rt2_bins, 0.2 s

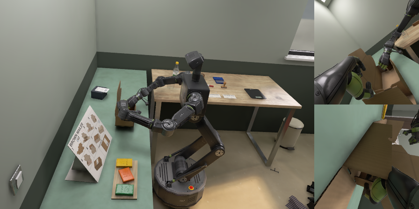R 573 -97 39, 82 -17 -55, 20 98 -1, 0, tips 14 34 108, 20 47 106, 6 46 65, -10 43 56, -22 42 51. L 549 179 193, 8 -60 -80, -9 79 -61, 22, tips 16 -21 107, 17 -73 108, 7 -44 75, -10 -40 66, -21 -39 59. Base. Camera 458 1694 1130, -8 -86 -50, -100 4 9

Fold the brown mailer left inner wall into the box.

0 128 128 128 128 128 128 255 128 128 128 128 128 128 128 128 128 128 128 128 128 128 128 128 133 128 126 129 129 195 128 128 128 128 128 128 128 128 128 128 128 128 128 128 128 128 128 128
